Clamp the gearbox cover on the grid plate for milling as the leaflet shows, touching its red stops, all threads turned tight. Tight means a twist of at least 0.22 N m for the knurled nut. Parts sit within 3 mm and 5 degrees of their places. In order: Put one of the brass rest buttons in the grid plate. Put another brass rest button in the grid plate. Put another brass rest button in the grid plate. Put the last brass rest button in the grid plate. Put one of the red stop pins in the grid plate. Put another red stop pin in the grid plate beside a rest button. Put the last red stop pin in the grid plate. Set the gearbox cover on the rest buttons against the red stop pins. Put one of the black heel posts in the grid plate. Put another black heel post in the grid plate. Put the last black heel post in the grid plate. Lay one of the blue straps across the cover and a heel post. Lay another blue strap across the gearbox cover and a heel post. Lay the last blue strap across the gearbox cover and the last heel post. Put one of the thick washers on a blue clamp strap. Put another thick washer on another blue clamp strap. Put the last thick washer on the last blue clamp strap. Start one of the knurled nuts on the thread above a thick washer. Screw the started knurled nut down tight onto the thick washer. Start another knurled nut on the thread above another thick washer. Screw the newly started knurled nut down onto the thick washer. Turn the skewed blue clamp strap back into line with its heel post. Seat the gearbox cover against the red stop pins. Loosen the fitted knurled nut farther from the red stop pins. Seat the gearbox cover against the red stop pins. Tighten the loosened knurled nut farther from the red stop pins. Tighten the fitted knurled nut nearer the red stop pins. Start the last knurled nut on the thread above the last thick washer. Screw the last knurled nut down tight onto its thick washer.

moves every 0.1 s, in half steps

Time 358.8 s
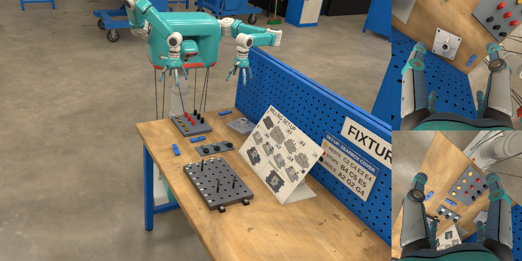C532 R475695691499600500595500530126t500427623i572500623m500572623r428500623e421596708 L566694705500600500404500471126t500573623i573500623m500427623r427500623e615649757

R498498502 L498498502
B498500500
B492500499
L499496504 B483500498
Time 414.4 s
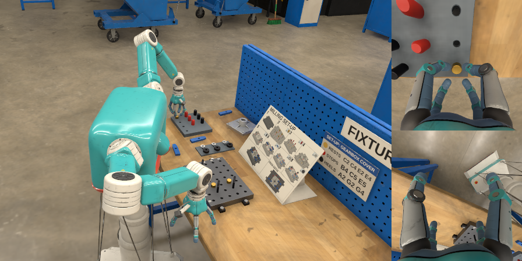C532 R504729467499600500488500599126t500427623i572500623m500572623r428500623e455654418 L481757707500600500465500406034t500523623i524500623m500476623r476500623e438646695

L500526500t500494498i491500497m500509497r509500497
L500518500t500498499i497500499m500503499r502500499
Lt500495499i494500498m500506498r506500498
Lt500503501i503500502m500497502r498500502
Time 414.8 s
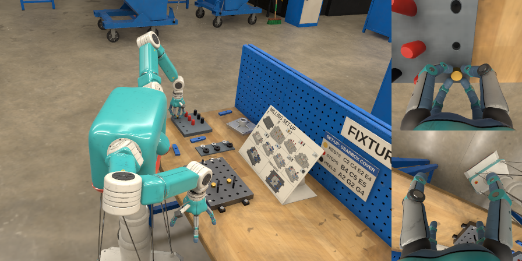C532 R504729467499600500488500599126t500427623i572500623m500572623r428500623e455654418 L481761707500600500465500406025t500519622i519500622m500481622r481500622e441648697

hold
L500498500t500503501
Lt500497501i497500501m500503501r503500501
Li495500500m500505500r505500500
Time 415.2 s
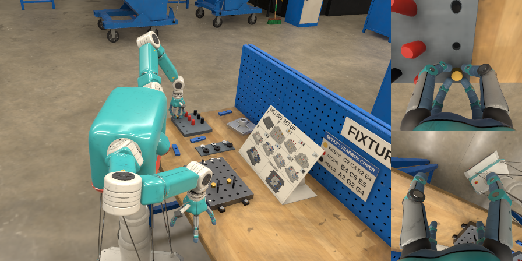C532 R504729467499600500488500599126t500427623i572500623m500572623r428500623e455654418 L481761707500600500465500406027t500520623i520500624m500480624r480500624e441648697

Lt500495500i494500500m500506500r506500500
Lt500494500i494500500m500506500r506500500
Lt500494500i494500500m500506500r506500500
Lt500499499i498500499m500502499r502500499
Lt500495497i491500496m500508496r509500496
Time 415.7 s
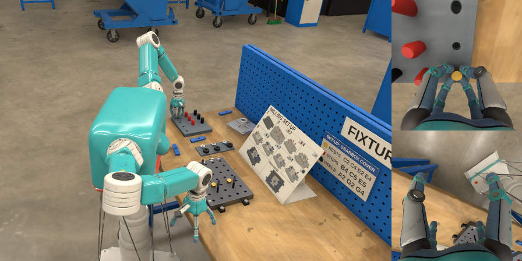C532 R504729467499600500488500599126t500427623i572500623m500572623r428500623e455654418 L481761707500600500465500406019t500517624i516500625m500484624r484500625e441648697

Lt500491494i485500491m500514492r515500491
Lt500487493i481500489m500518490r518500489
Li482500490m500517491r518500490
Lm500516491
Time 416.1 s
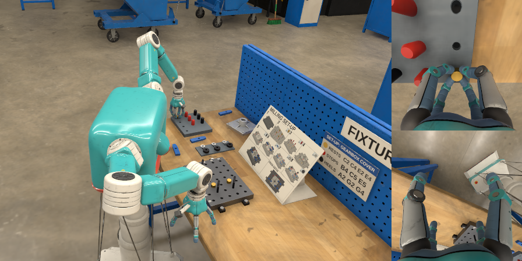C532 R504729467499600500488500599126t500427623i572500623m500572623r428500623e455654418 L481761707500600500465500406017t500516623i515500623m500486623r485500623e441648697

Lr517500491
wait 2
L500490500
L500482500
L502466498
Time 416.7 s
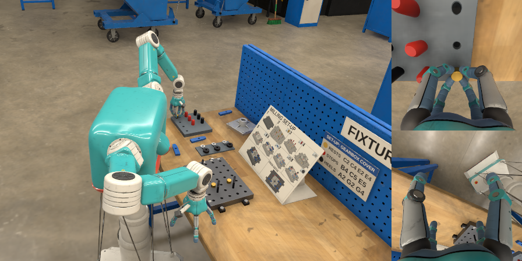C532 R504729467499600500488500599126t500427623i572500623m500572623r428500623e455654418 L481759707500600500465500406017t500516623i515500623m500486623r485500623e440648696

L506454490
L525448466500496500500
L545450438500492500500e492494494
L564464413500490500500
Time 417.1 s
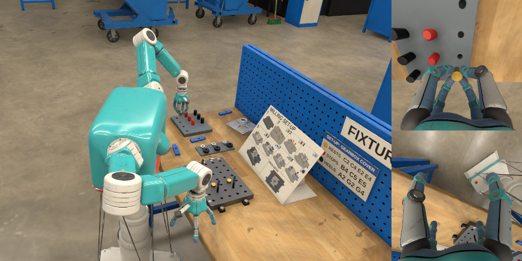C532 R504729467499600500488500599126t500427623i572500623m500572623r428500623e455654418 L488748698500600500468500405017t500516623i515500623m500486623r485500623e437644693

L573478399500486500500
L575490390500484500500
L575496388500484500500
L571498387498484498500
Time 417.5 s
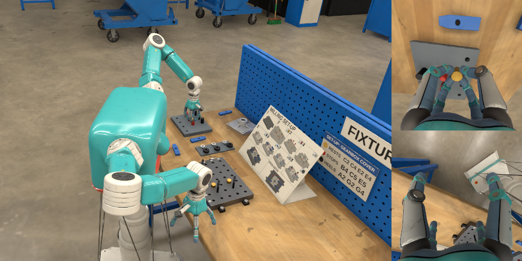C532 R504729467499600500488500599126t500427623i572500623m500572623r428500623e455654418 L504747675500600501478501402017t500516623i515500623m500486623r485500623e448652699

L568498386498484498500
L565498382500484500500
L561498381500484500500
L556498378498484498500e627590481
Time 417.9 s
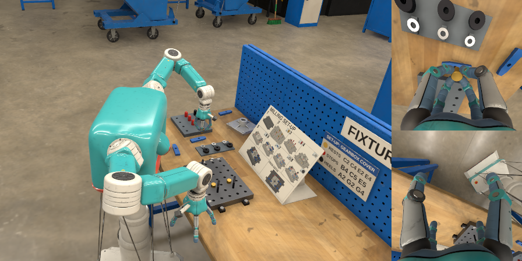C532 R504729467499600500488500599126t500427623i572500623m500572623r428500623e455654418 L518747650500600500490500401017t500516623i515500623m500486623r485500623e471672704

L552498377498486498500e630578460
L545496375500486500500e630574441
L541496374500484500500e626564422
L536498373500484500500e615554410
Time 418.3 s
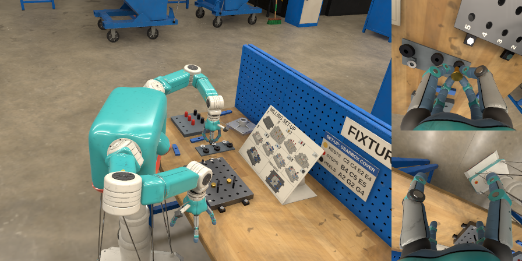C532 R504729467499600500488500599126t500427623i572500623m500572623r428500623e455654418 L529747623500600500501500400017t500516623i515500623m500486623r485500623e499688692

L534498369500486500500e606542398
L529498368500486500500e593532388
L528498371500486498500
L524506382498486498500
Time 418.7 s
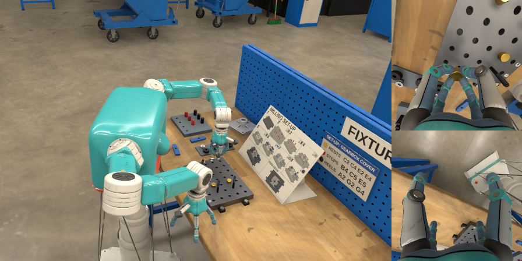C532 R504729467499600500488500599126t500427623i572500623m500572623r428500623e455654418 L536747595500600501511501401017t500516623i515500623m500486623r485500623e520695668

L519514397498488500500
L512524427500492500500i482501490m500515492r516501491
L506528462
L501518487i482501490r516501491
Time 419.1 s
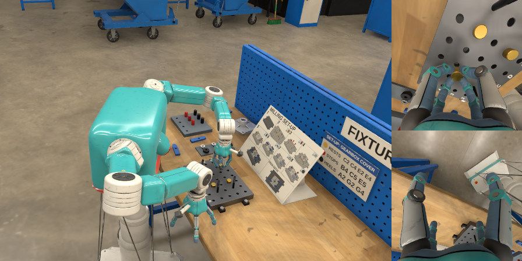C532 R504729467499600500488500599126t500427623i572500623m500572623r428500623e455654418 L538752582500600501516501401017t500516623i515500623m500486623r485500623e526700653

L498504498498500498500i482501490r516501491
Li482501490r516501491
Li482501490r516501491
Li482501490r516501491
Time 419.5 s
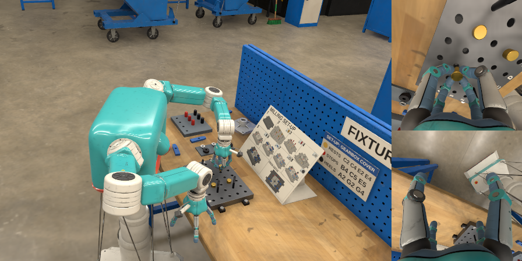C532 R504729467499600500488500599126t500427623i572500623m500572623r428500623e455654418 L538753582500600500516500401017t500516623i515500623m500486623r485500623e526700653

L500502502i482501490r516501491
L502508502i482501490r516501491
L502510502i482501490r516501491
L500508500i482502490r516502491
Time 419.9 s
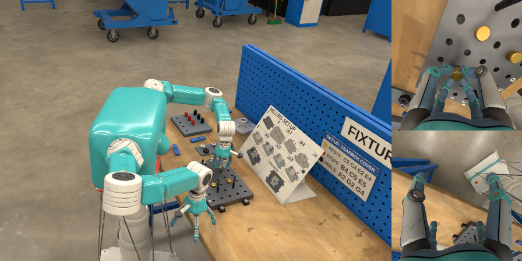C532 R504729467499600500488500599126t500427623i572500623m500572623r428500623e455654418 L539755582500600500516500401017t500516623i515500623m500486623r485500623e525701653

L498510500i482502490r516502492
L498514500i482502490r516502492
L498516500i482502490r516502492
L498514500i482502490r516502491
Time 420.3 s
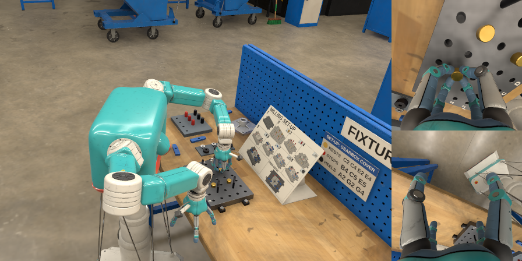C532 R504729467499600500488500599126t500427623i572500623m500572623r428500623e455654418 L539759582500600500516500401017t500516623i515500623m500486623r485500623e525703653

Li482502490r517502491
L498500500i482502490r517502491
Li482502490r517502491
Li482502490r516502491
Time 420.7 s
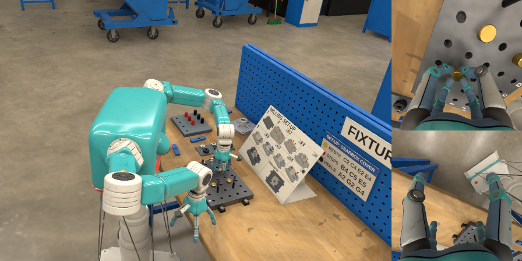C532 R504729467499600500488500599126t500427623i572500623m500572623r428500623e455654418 L539759582500600500516500401017t500516623i515500623m500486623r485500623e525704653

Lt500491496i486501493m500511495r513501494
L498498500t500497499i495501498m500504498r504501498
Lt500501500i501500500m500499500r499500500
Lt500502500i502500500m500498500r498500500
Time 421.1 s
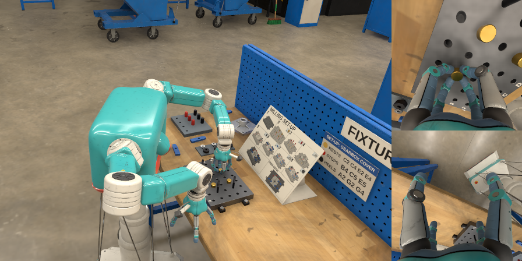C532 R504729467499600500488500599126t500427623i572500623m500572623r428500623e455654418 L539759582500600500516500401019t500517623i517500624m500484623r484500623e525703653

L498498500t500503500i503500500m500497500r497500500
Lt500504500i504500500m500496500r496500500
Lt500510500i511500500m500489500r490500500
L500494500t500508500i509500500
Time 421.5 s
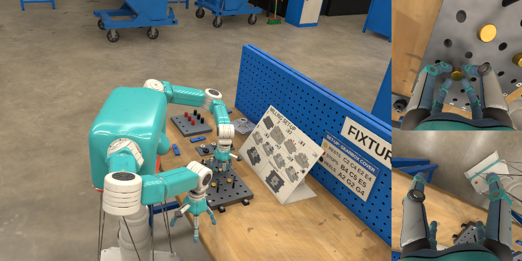C532 R504729467499600500488500599126t500427623i572500623m500572623r428500623e455654418 L539759582500600500516500401032t500524623i523500624m500478623r478500623e525704653

L500488500
L498474500
L495460507m500499500
L489450533500502500500
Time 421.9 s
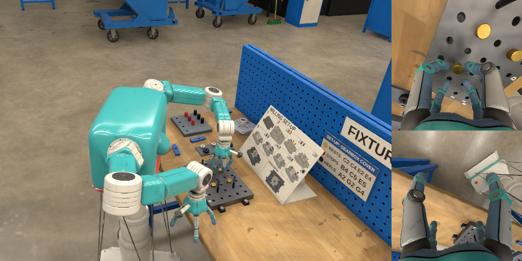C532 R504729467499600500488500599126t500427623i572500623m500572623r428500623e455654418 L538753583500600500516500401041t500527623i527500624m500473623r473500623e525701653

L481450562500504500500
L473460588500508500500
L467474606500512502500
L465486615500512502500
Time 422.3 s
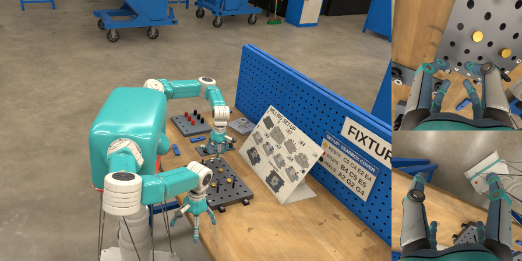C532 R504729467499600500488500599126t500427623i572500623m500572623r428500623e455654418 L532746603500600500509500400041t500527623i527500624m500473623r473500623e518695671

L463494617502512500500
L464498619502512500500
L463498617500512500500
L463498617500512500500
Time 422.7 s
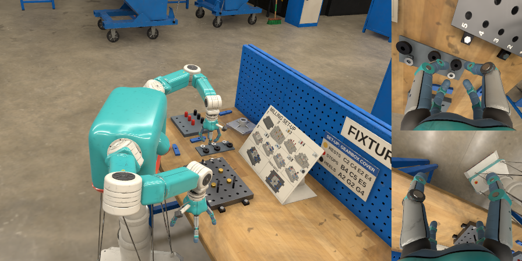C532 R504729467499600500488500599126t500427623i572500623m500572623r428500623e455654418 L524746629500600500500500400041t500527623i527500624m500473623r473500623e498688692

L463498617500514500500
L464498619500514502500
L464496619500512500500
L464496619500512500500
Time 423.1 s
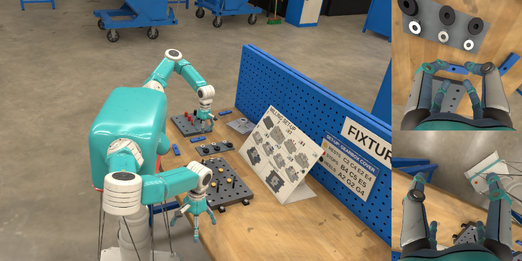C532 R504729467499600500488500599126t500427623i572500623m500572623r428500623e455654418 L516746654500600500491500400041t500527623i527500624m500473623r473500623e472673704

L463498617502512500500
L464498619502514500500
L465498617500514500500
L468504610500512500500e447456483
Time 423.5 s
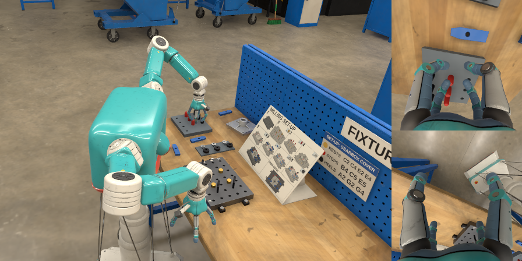C532 R504729467499600500488500599126t500427623i572500623m500572623r428500623e455654418 L509746679500600500482500402041t500527623i527500624m500473623r473500623e453656701

L471512597502510500500
L478520567502508500500
L486524538
L493514516
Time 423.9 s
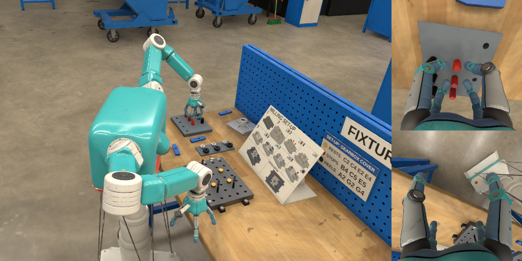C532 R504729467499600500488500599126t500427623i572500623m500572623r428500623e455654418 L505751692500600500477500403041t500527623i527500624m500473623r473500623e448653700

hold
hold
L500498498
L500500498t500495500i495500500m500504500r505500500
L499510496t500494500i494500500m500505500r506500500
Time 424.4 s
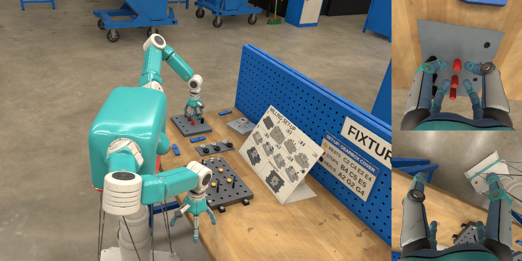C532 R504729467499600500488500599126t500427623i572500623m500572623r428500623e455654418 L505751692500600500477500403040t500527623i527500624m500473623r473500623e449653700

L499520496m500505500
L499530496t500498499i497500499m500502499r502500499
L500536498t500495498i492500497m500507498r508500497
L500530500t500499500i499500500m500502500r501500500
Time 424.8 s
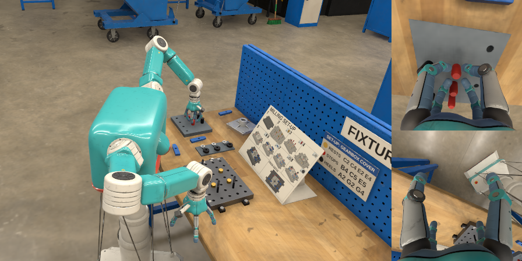C532 R504729467499600500488500599126t500427623i572500623m500572623r428500623e455654418 L505757691500600500477500403029t500521623i521500623m500478622r479500623e452656702

L500520500
L498508500500500500500i502500501
hold
L500498500
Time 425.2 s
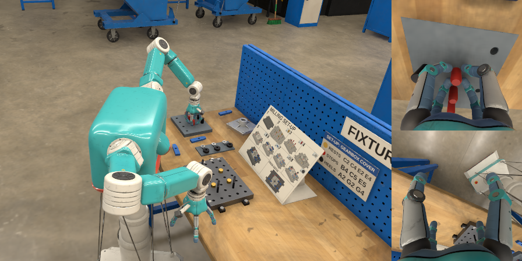C532 R504729467499600500488500599126t500427623i572500623m500572623r428500623e455654418 L505760691500600500477500403028t500521623i520500623m500479623r480500623e453658702

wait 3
Lt500495500i495500500m500505500r505500500
hold
Lt500495500i495500500r505500500
Lt500495500i495500500m500505500r506500500
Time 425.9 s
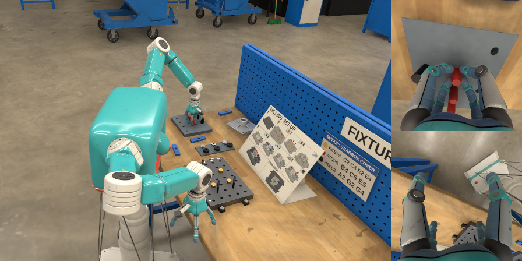C532 R504729467499600500488500599126t500427623i572500623m500572623r428500623e455654418 L505760691500600500477500403019t500516623i517500623m500483623r483500623e453658702

Lt500495500i495500500m500505500r505500500
Lt500499500i499500500m500503500r506500500
Lt500496498i493500497m500506497r506500497
Lt500491495i487500493m500512493r512500493
Lr512500492
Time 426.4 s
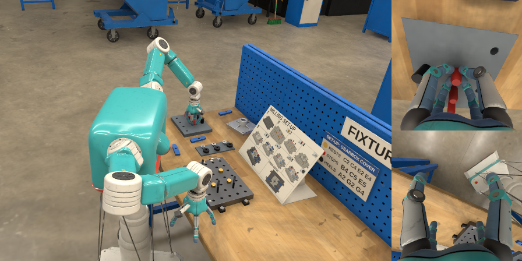C532 R504729467499600500488500599126t500427623i572500623m500572623r428500623e455654418 L505760691500600500477500403016t500514624i515500624m500485623r486500624e453658702

hold
Lr511500494
hold
hold
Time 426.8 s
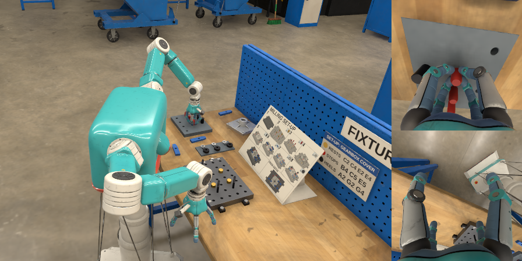C532 R504729467499600500488500599126t500427623i572500623m500572623r428500623e455654418 L505760691500600500477500403015t500514623i515500623m500485623r486500623e453658702

L500490500
L500482500
L500468498
L502454491
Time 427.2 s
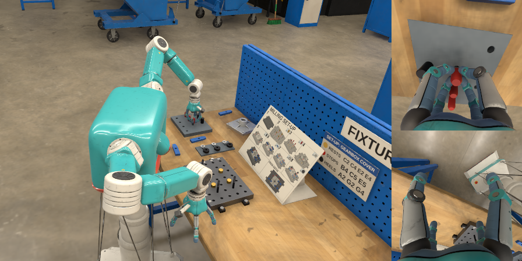C532 R504729467499600500488500599126t500427623i572500623m500572623r428500623e455654418 L505756691500600500477500403015t500514623i515500623m500485623r486500623e452656701

L514448464
L526450435500498500500t500490494i485500492m500513493r513500493
L538462407500494500500t500489494i484500491m500515492r515500492
L544474389498492500500i483500491r516500492
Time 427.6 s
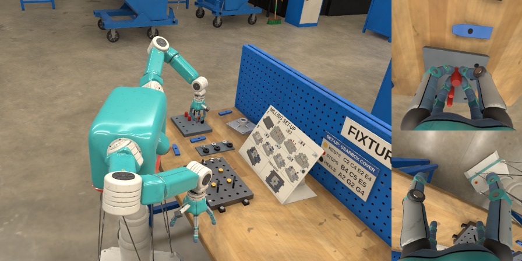C532 R504729467499600500488500599126t500427623i572500623m500572623r428500623e455654418 L510748678500600500479501402015t500514623i514500623m500486623r486500623e453657702

L547486383498492500500
L547494383500492500500
L548498380500492500500r516500491
L548498380500492500500e622584476
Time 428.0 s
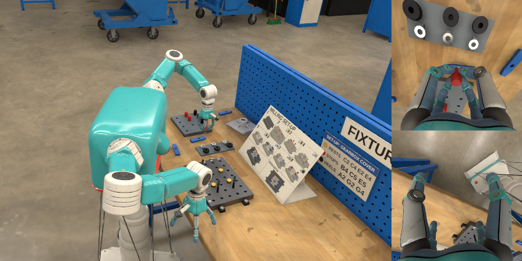C532 R504729467499600500488500599126t500427623i572500623m500572623r428500623e455654418 L522746649500600500485500401015t500513623i514500623m500486623r486500623e473674704

L546498381500492500500e624572457
L546498381500492500500e622562441
Re500502500 L546498381498492500500
L546496381498492498500
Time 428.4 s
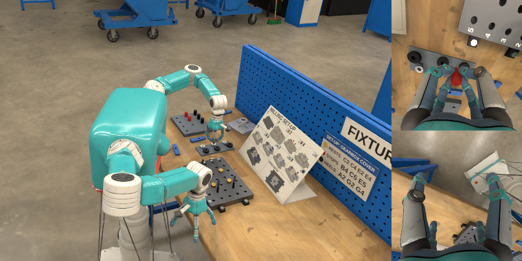C532 R504729467499600500488500599126t500427623i572500623m500572623r428500623e455655418 L533746624500600500491500400015t500513623i514500623m500486623r486500623e500688691

L545496381500492498500
L544498379500492500500
L546498379500494500500
L546498381500494500500
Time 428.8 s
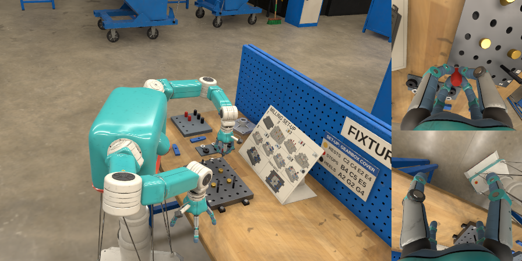C532 R504729467499600500488500599126t500427623i572500623m500572623r428500623e455654418 L543746598500600500497500400015t500513623i514500623m500486623r486500623e519694669

L545498383500492498500
L543498385500492498500
L541504392500494498500
L536514408500494498500
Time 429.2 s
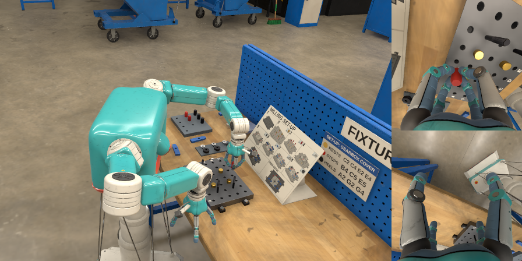C532 R504729467499600500488500599126t500427623i572500623m500572623r428500623e455654418 L553748574500600501502501400015t500513623i514500623m500486623r486500623e529696644

L523524439
L511526469
L504518491
hold
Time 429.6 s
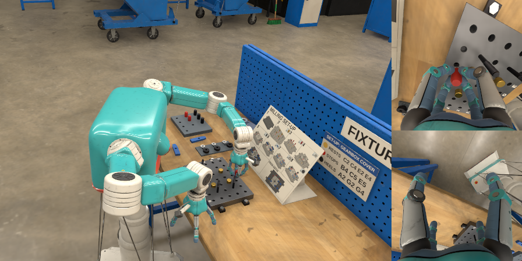C532 R504729467499600500488500599126t500427623i572500623m500572623r428500623e455654418 L556752568500600501504501400015t500513623i514500623m500486623r486500623e530698635

L498498500498500500500
hold
hold
L500502498
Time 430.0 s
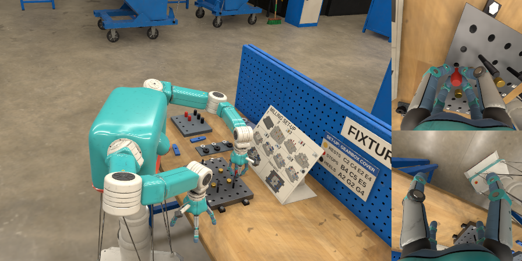C532 R504729467499600500488500599126t500427623i572500623m500572623r428500623e455654418 L556753568500600500504500400015t500513623i514500623m500486623r486500623e530698635

L502508498
L500510498
L500508500
L498510500
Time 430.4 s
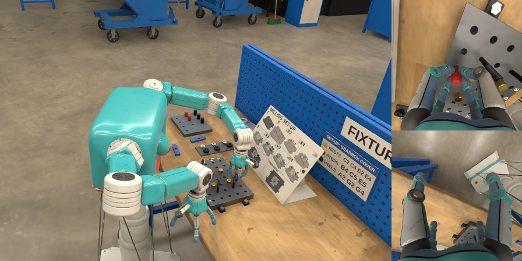C532 R504729467499600500488500599126t500427623i572500623m500572623r428500623e455654418 L556755567500600500504500400015t500513623i514500623m500486623r486500623e530699634

L498514500
L498516500
L498514500
hold
